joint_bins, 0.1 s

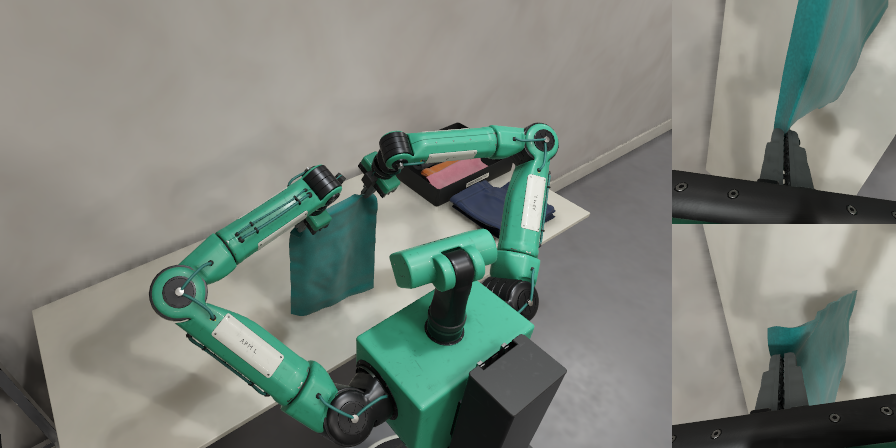R joints 144 41 -105 113 -71 82 -25, 509 -150 1247, 48 5 -88, -87 -7 -48, 3. L joints 132 29 -88 110 103 -96 -4, 495 75 1251, 48 4 -87, -87 -8 -49, 3. Torso joints 575. Base. Camera -321 503 2039, 63 -42 -65, -57 -82 -3

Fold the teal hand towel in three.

132 128 127 131 131 128 132 0 129 129 129 131 130 128 128 0 128 128 128 128
